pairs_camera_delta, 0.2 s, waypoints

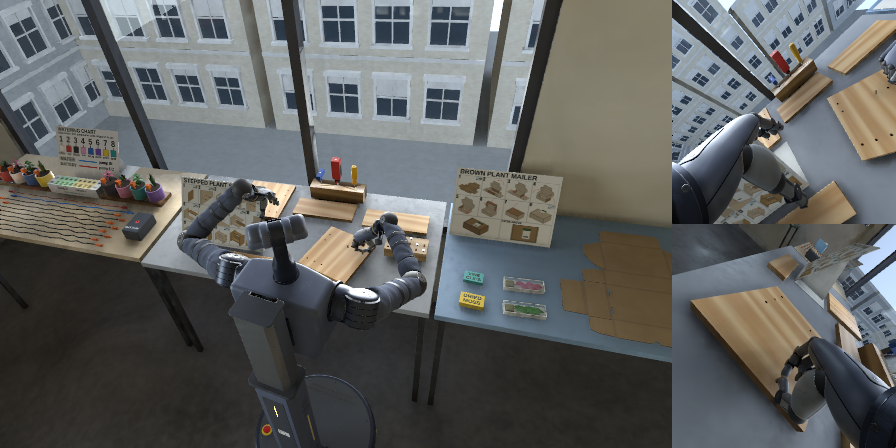R 114 120 1934, 4 73 69, -96 -17 22, 0, tips 18 37 106, 19 54 109, 7 44 63, -11 43 56, -22 42 51. L -270 -49 1806, 8 74 67, -39 64 -66, 96, tips 15 12 123, 21 -106 124, 4 -106 125, -13 -107 122, -28 -104 102. Base. Camera 2225, -8 -74 -67

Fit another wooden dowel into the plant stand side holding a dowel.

R: position x=+0 y=+10 z=+9 rotation rx=-0.3 ry=+0.2 rz=-0.2 grip=+1 thumb thumb_x=+5 thumb_y=+28 thumb_z=-24 index index_x=+8 index_y=-28 index_z=-26 middle middle_x=+0 middle_y=+0 middle_z=+0 ring ring_x=+0 ring_y=+0 ring_z=+0 little little_x=+0 little_y=+0 little_z=+0 | L: position x=+0 y=+0 z=+2 rotation rx=-0.1 ry=+0.0 rz=+0.0 | base forward=+0 left=+0 turn_left=+0.0
